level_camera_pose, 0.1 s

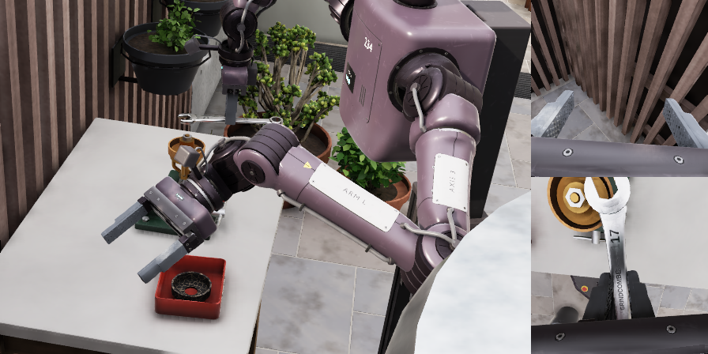R 3 800 1571, 0 100 0, -6 0 100, 17. L -128 747 1006, -71 47 -53, -60 0 80, 98. Base. Camera 1839, 5 51 86, 100 -9 0
R501700643500600500494500600017 L468687502429547447440500580098 B500500500

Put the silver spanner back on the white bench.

R498706652500600500500500600000
